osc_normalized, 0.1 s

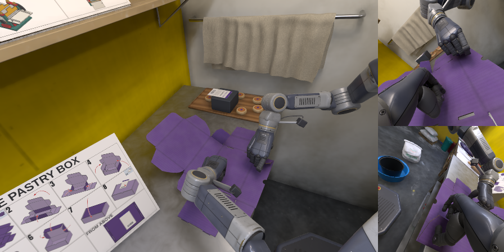R 374 -58 23, 0 0 -100, 7 100 0, 23, tips 16 19 107, 17 71 106, 6 44 74, -10 40 65, -21 40 59. L 496 36 13, 2 -33 -94, -7 94 -33, 0, tips 21 -44 80, 17 -51 125, 6 -43 75, -10 -40 66, -23 -38 60. Base. Camera 295 493 640, 45 -65 -61, -87 -49 -12

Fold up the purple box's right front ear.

[-0.001, -0.014, 0.003, 0.000, 0.000, 0.000, 0.69, 0.000, 0.000, 0.000, 0.000, 0.000, 0.000, 0.000, 0.000, -0.009, 0.000, -0.001, -0.008, 0.000, 0.000, 0.000, 0.002, 0.002, -0.001, 0.000, 0.000, 0.000, 1.00, 0.000, 0.000, 0.000, 0.000, 0.000, 0.000, 0.000, 0.000, 0.000, 0.000, 0.000, 0.000, 0.000, 0.000, 0.000, 0.000, 0.000, 0.000]
